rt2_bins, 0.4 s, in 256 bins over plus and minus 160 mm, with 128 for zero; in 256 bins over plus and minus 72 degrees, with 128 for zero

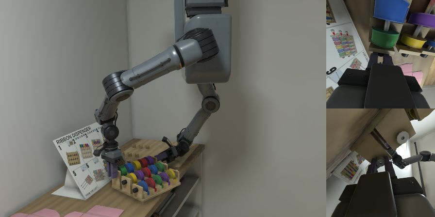R 227 -179 83, 72 70 0, -59 61 53, 25. L 425 13 85, 0 0 -100, -69 72 0, 19. Base. Camera 205 1434 677, -2 -98 -20, -100 2 -3

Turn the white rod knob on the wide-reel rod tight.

0 128 128 128 128 128 128 149 128 128 128 128 128 128 158 128 128 128
